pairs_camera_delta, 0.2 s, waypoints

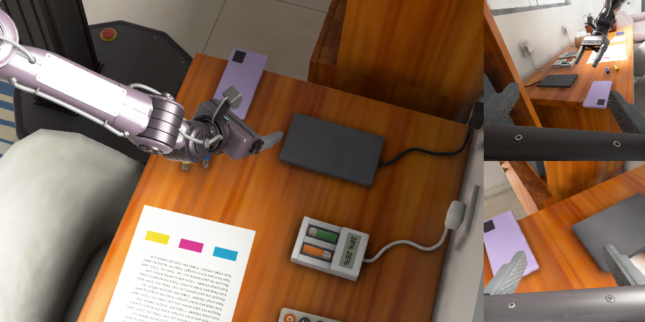R 25 -74 1473, 56 -20 80, 71 61 -34, 94. L 44 -487 1571, 12 90 -41, -94 24 24, 110. Camera 1333, 0 -48 -88

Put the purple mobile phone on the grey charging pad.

R: position x=-15 y=-27 z=+19 rotation rx=+0.1 ry=-4.8 rz=-7.9 | L: position x=+0 y=+0 z=+0 rotation rx=+0.0 ry=-0.1 rz=+0.0
